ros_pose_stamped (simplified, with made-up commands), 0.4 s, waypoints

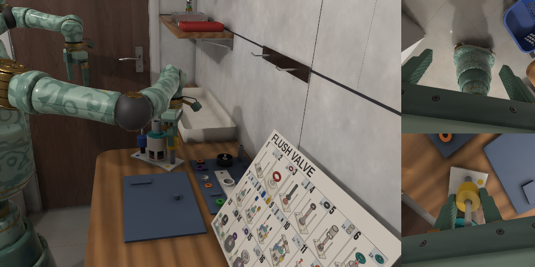R 491 -368 98, 0 0 -100, -83 -56 0, 37. L 456 162 201, 0 0 -100, 0 -100 0, 110. Base. Camera -232 -1150 594, 68 61 -40, 68 -73 3
right_pose: {position: {x: 0.4910, y: -0.3677, z: 0.0975}, orientation: {x: 0.882, y: -0.471, z: 0.000, w: 0.001}}
right_gripper: {position: 0.0365}
left_pose: {position: {x: 0.4559, y: 0.1616, z: 0.2009}, orientation: {x: -1.000, y: 0.000, z: 0.000, w: 0.000}}
left_gripper: {position: 0.1100}
base: {forward: 0.0000, left: 0.0000, turn_left: 0.000}

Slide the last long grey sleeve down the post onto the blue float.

right_pose: {position: {x: 0.4908, y: -0.3679, z: 0.1011}, orientation: {x: 0.881, y: -0.472, z: 0.007, w: 0.001}}
right_gripper: {position: 0.0515}
left_pose: {position: {x: 0.4558, y: 0.1612, z: 0.2012}, orientation: {x: -1.000, y: 0.000, z: 0.000, w: 0.000}}
base: {forward: -0.0001, left: -0.0001, turn_left: 0.000}
